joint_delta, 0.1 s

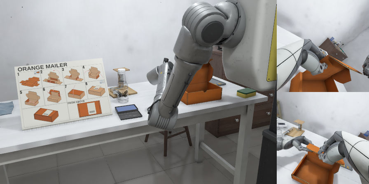R joints 38 33 -38 133 24 -95 71, 584 -82 1002, 12 30 -95, 99 1 13, 0, tips 18 46 132, 26 56 136, 6 54 135, -11 55 131. L joints 21 12 -20 100 59 -39 48, 662 -23 910, -3 -98 -18, -100 3 0, 1, tips 17 -40 132, 26 -55 134, 8 -57 135, -11 -60 129. Torso joints 719. Base. Camera -555 670 1263, 89 -31 -32, -34 -94 -3

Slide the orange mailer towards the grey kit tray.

R508540504534547458464500t500499500i500497499m500500501r500500500 L507506506489511503495499t495463482i495518491m497516491r501502499 B500500500
